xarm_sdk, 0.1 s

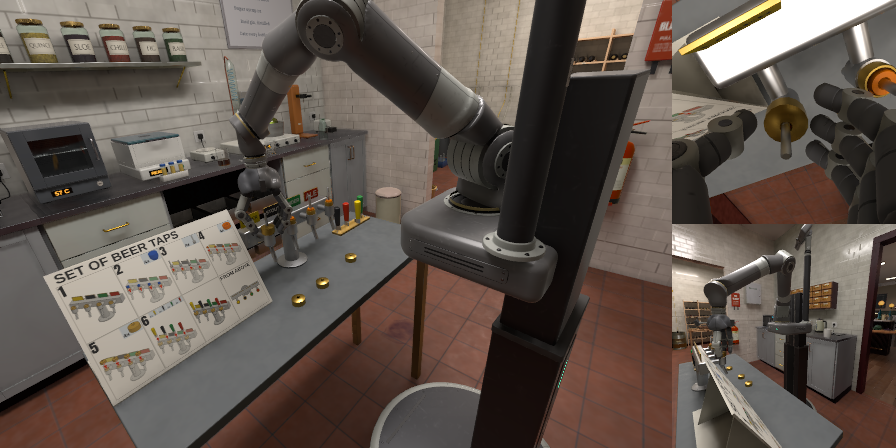R 566 233 1015, 0 0 -100, -39 -92 0, 49, tips 0 -37 176, 30 34 178, 0 35 178, -30 34 178. Base. Camera -190 668 1392, 66 -62 -42, -70 -71 -6
arm.set_servo_cartesian([566.1, 232.6, 1015.3, 179.8, -0.2, -22.9])
arm.set_gripper_position(273)
arm.move_thumb(0.0, -37.2, 176.0)
arm.move_index(30.3, 34.5, 178.1)
arm.move_middle(0.0, 35.0, 178.2)
arm.move_ring(-30.3, 34.0, 178.2)
base.move(0.0, 0.0, 0.0)

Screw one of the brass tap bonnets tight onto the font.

arm.set_servo_cartesian([565.5, 232.0, 1016.1, 179.9, 0.0, 3.9])
arm.set_gripper_position(268)
arm.move_thumb(0.0, -36.8, 175.9)
arm.move_index(30.3, 34.7, 178.2)
arm.move_middle(0.0, 35.3, 178.2)
arm.move_ring(-30.3, 34.3, 178.2)
